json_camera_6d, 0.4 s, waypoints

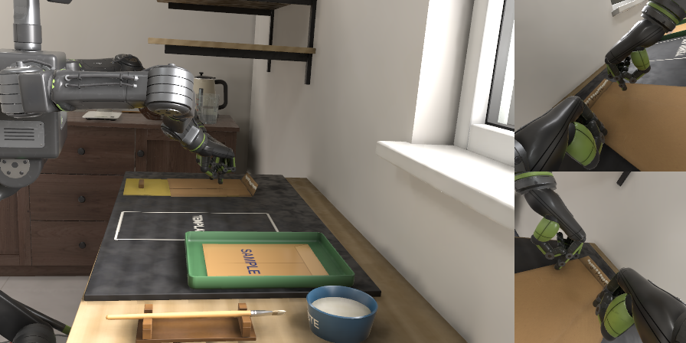R -100 25 1514, 14 92 37, 80 -32 50, 0, tips 21 44 80, 18 45 124, 6 43 74, -10 40 67, -22 39 60. L -134 14 1629, 2 100 -6, -92 5 40, 0, tips 21 -44 80, 18 -45 124, 6 -44 74, -10 -40 66, -22 -39 60. Base. Camera 413, 6 -97 -22
{"right": {"position": [-0.100, 0.025, 1.514], "rotation": [-0.581, -0.226, 0.782, 0.802, -0.323, 0.502], "gripper": 0.000, "thumb": [0.021, 0.044, 0.080], "index": [0.018, 0.045, 0.124], "middle": [0.006, 0.043, 0.074], "ring": [-0.010, 0.040, 0.067], "little": [-0.022, 0.039, 0.060]}, "left": {"position": [-0.134, 0.014, 1.629], "rotation": [-0.401, -0.045, -0.915, -0.916, 0.046, 0.399], "gripper": 0.000, "thumb": [0.021, -0.044, 0.080], "index": [0.018, -0.045, 0.124], "middle": [0.006, -0.044, 0.074], "ring": [-0.010, -0.040, 0.066], "little": [-0.022, -0.039, 0.060]}, "base": [0.000, 0.000, 0.000]}

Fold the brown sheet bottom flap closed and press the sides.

{"right": {"position": [-0.038, 0.031, 1.541], "rotation": [-0.731, -0.186, 0.657, 0.679, -0.291, 0.674], "gripper": 0.000, "thumb": [0.022, 0.044, 0.081], "index": [0.017, 0.047, 0.125], "middle": [0.007, 0.044, 0.074], "ring": [-0.010, 0.040, 0.067], "little": [-0.022, 0.039, 0.060]}, "left": {"position": [-0.137, 0.028, 1.634], "rotation": [-0.397, -0.046, -0.917, -0.918, 0.024, 0.396], "gripper": 0.000, "thumb": [0.022, -0.045, 0.080], "index": [0.016, -0.053, 0.126], "middle": [0.006, -0.043, 0.075], "ring": [-0.010, -0.040, 0.066], "little": [-0.022, -0.038, 0.060]}, "base": [0.000, 0.000, 0.000]}
